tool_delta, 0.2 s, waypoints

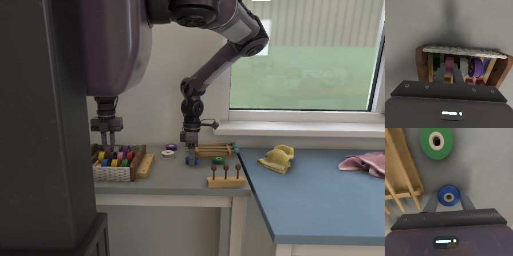R 3 398 968, 0 100 0, -2 0 -100, 51. L -323 360 989, 0 100 0, 100 0 -1, 18. Camera 411, 0 27 96, 100 -1 0

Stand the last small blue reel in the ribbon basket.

R500500500500500500462 L500500500499500500506
